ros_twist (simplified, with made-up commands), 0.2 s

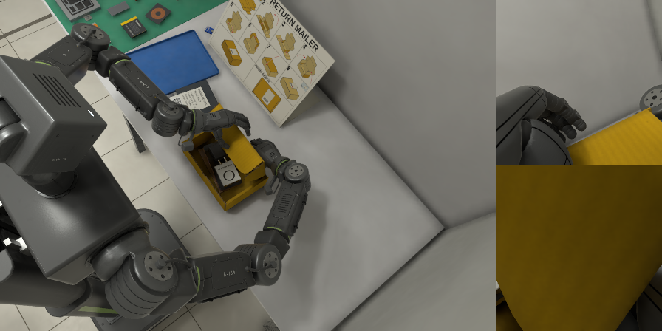R 521 -27 797, -7 38 -92, 9 92 38, 36, tips 12 14 104, 18 63 106, 3 63 105, -11 64 102, -23 66 92. L 458 -6 975, 36 -52 -77, -88 10 -47, 55, tips 11 1 104, 18 -67 106, 3 -67 105, -11 -68 102, -23 -70 92. Base. Camera 121 -323 1934, 30 23 -93, 79 -60 11

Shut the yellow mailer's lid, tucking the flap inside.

right_twist: {linear: {x: 0.000, y: 0.000, z: 0.000}, angular: {x: 0.00, y: 0.00, z: 0.00}}
right_gripper: {position: 0.037}
right_thumb: {thumb_x: 0.000, thumb_y: 0.000, thumb_z: 0.000}
right_index: {index_x: 0.000, index_y: 0.000, index_z: 0.000}
right_middle: {middle_x: 0.000, middle_y: 0.000, middle_z: 0.000}
right_ring: {ring_x: 0.000, ring_y: 0.000, ring_z: 0.000}
right_little: {little_x: 0.000, little_y: 0.000, little_z: 0.000}
left_twist: {linear: {x: 0.014, y: -0.001, z: -0.019}, angular: {x: 0.01, y: 0.66, z: 0.00}}
left_gripper: {position: 0.060}
left_thumb: {thumb_x: 0.000, thumb_y: -0.002, thumb_z: -0.001}
left_index: {index_x: 0.000, index_y: -0.011, index_z: 0.000}
left_middle: {middle_x: 0.000, middle_y: -0.011, middle_z: 0.000}
left_ring: {ring_x: 0.000, ring_y: -0.007, ring_z: 0.000}
left_little: {little_x: 0.000, little_y: -0.011, little_z: 0.000}
cmd_vel: {linear: {x: 0.000, y: 0.000}, angular: {z: 0.00}}
